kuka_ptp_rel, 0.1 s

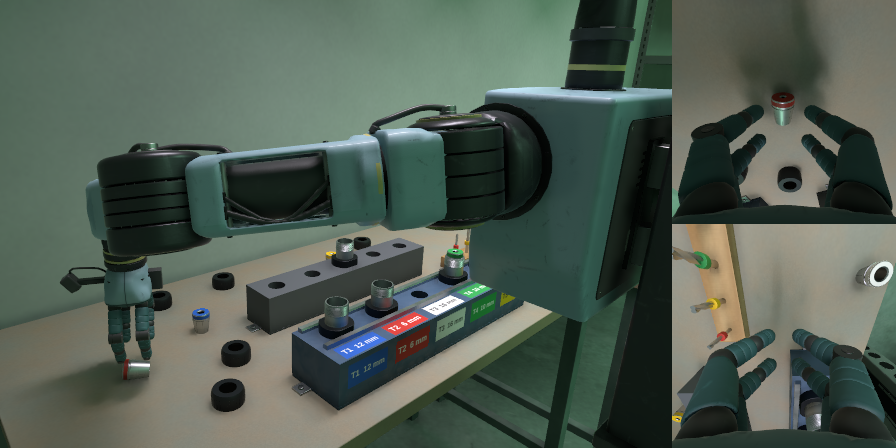R joints 94 89 -105 116 85 -80 -153, 383 -400 116, 0 0 -100, -100 0 0, 17, tips 18 -17 131, 19 17 131, -19 16 131, -19 -17 131. L joints 81 59 -97 75 -91 74 -9, 524 399 63, 0 0 -100, 90 -44 0, 42, tips 19 29 131, 19 -29 131, -19 -29 131, -19 29 131. Torso joints 708. Base. Camera -203 623 490, 71 -63 -31, -66 -75 2

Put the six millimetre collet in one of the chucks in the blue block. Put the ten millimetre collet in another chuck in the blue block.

R: GRIP(16.7)
L: PTP_REL {A1 0.00, A2 1.02, A3 -0.06, A4 1.82, A5 -0.32, A6 -0.07, A7 0.83}
L: GRIP(41.4)
SET_base({forward 4.4, left 1.0, turn_left 0.00})
